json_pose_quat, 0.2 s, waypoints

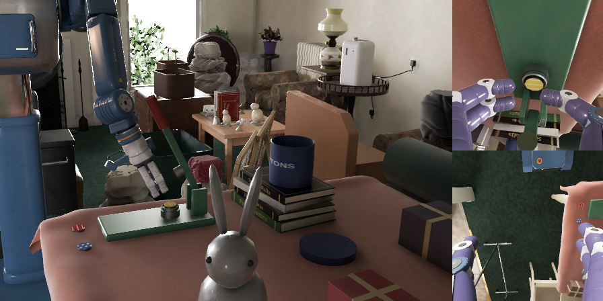R 547 -225 502, 0 0 -100, 0 100 0, 126, tips 0 -75 146, 12 74 147, -12 74 147. L 624 303 84, 17 39 -90, -98 11 -14, 29, tips 0 24 130, 12 -22 131, -12 -22 131. Camera 1815 -27 572, -88 37 -29, 39 92 1
{"right": {"position": [0.547, -0.225, 0.502], "rotation": [0.001, 0.000, -1.000, 0.000], "gripper": 0.126, "thumb": [0.000, -0.075, 0.146], "index": [0.012, 0.074, 0.147], "middle": [-0.012, 0.074, 0.147]}, "left": {"position": [0.624, 0.303, 0.084], "rotation": [0.200, -0.662, 0.717, 0.089], "gripper": 0.029, "thumb": [0.000, 0.024, 0.130], "index": [0.012, -0.022, 0.131], "middle": [-0.012, -0.022, 0.131]}}

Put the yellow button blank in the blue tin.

{"right": {"position": [0.547, -0.225, 0.503]}, "left": {"position": [0.624, 0.309, 0.074], "rotation": [0.205, -0.650, 0.726, 0.088], "thumb": [0.000, 0.023, 0.130], "index": [0.012, -0.022, 0.130], "middle": [-0.012, -0.022, 0.130]}}
